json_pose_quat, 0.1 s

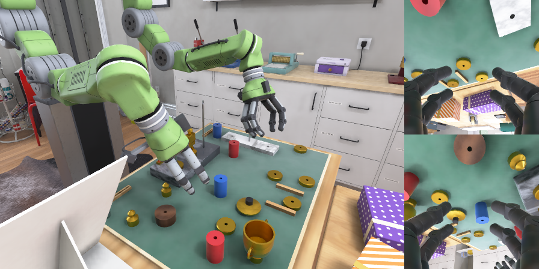R 557 -149 114, 23 37 -90, -84 54 0, 53, tips 19 -35 147, 18 35 147, -18 34 146, -18 -35 147. L 621 140 124, 43 -22 -87, 47 88 1, 55, tips 18 35 147, 18 -35 147, -18 -35 147, -18 35 147. Base. Camera 820 -488 424, -51 74 -45, 83 56 -1
{"right": {"position": [0.557, -0.149, 0.114], "rotation": [0.195, -0.469, 0.854, 0.107], "gripper": 0.053, "thumb": [0.019, -0.035, 0.147], "index": [0.018, 0.035, 0.147], "middle": [-0.018, 0.034, 0.146], "ring": [-0.018, -0.035, 0.147]}, "left": {"position": [0.621, 0.140, 0.124], "rotation": [0.244, 0.238, 0.938, -0.056], "gripper": 0.055, "thumb": [0.018, 0.035, 0.147], "index": [0.018, -0.035, 0.147], "middle": [-0.018, -0.035, 0.147], "ring": [-0.018, 0.035, 0.147]}, "base": [0.000, 0.000, 0.000]}

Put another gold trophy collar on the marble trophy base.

{"right": {"position": [0.557, -0.149, 0.113], "gripper": 0.054, "thumb": [0.019, -0.036, 0.147], "ring": [-0.018, -0.034, 0.147]}, "left": {"position": [0.646, 0.113, 0.111], "rotation": [0.281, 0.229, 0.929, -0.070], "thumb": [0.018, 0.036, 0.147], "ring": [-0.018, 0.036, 0.147]}}
